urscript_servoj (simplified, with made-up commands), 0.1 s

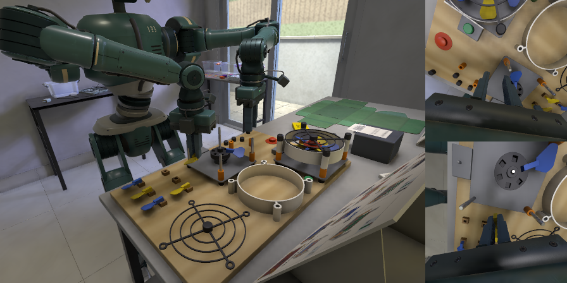R joints 98 12 -110 95 -82 70 -42, 419 6 96, -2 2 -100, 85 53 -1, 7. L joints 95 45 -100 105 -88 83 84, 450 189 138, 0 0 -100, 41 -91 0, 28. Torso joints 390. Base. Camera 912 -298 394, -73 54 -42, 61 79 -4
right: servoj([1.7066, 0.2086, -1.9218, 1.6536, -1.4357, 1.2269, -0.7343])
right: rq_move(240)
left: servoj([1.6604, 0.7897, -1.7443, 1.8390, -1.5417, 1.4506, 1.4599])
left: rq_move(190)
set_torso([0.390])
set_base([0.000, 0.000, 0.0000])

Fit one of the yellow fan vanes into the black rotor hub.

right: servoj([1.6896, 0.0850, -1.8751, 1.5074, -1.4149, 1.2836, -1.0549])
right: rq_move(255)
left: servoj([1.6347, 0.9509, -1.7708, 2.0300, -1.6066, 1.4239, 1.3127])
